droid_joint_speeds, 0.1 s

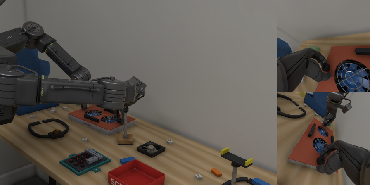R joints 81 21 -96 63 117 -53 -54, 594 -26 44, -1 1 -100, 11 99 1, 31, tips 13 17 105, 20 61 106, 6 61 106, -8 34 55, -18 33 50. L joints 104 27 -130 99 70 -81 139, 542 204 45, 1 0 -100, -45 -89 0, 30, tips 13 -18 105, 20 -60 106, 5 -61 105, -8 -34 53, -18 -33 47. Torso joints 672. Base. Camera -202 -1167 629, 59 75 -31, 79 -61 3

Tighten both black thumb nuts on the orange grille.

[-0.01, -0.02, 0.02, -0.03, 0.00, -0.01, -0.07, 0.61, 0.000, 0.000, 0.000, 0.000, 0.000, 0.000, 0.000, 0.000, 0.000, 0.000, 0.000, 0.000, 0.000, 0.000, 0.000, 0.00, -0.01, 0.00, -0.02, 0.01, 0.00, -0.01, 0.63, 0.000, 0.000, 0.000, 0.000, 0.000, 0.000, 0.000, 0.000, 0.000, 0.002, 0.001, 0.009, 0.000, 0.000, 0.000, 0.000, 0.000, 0.000, 0.00]
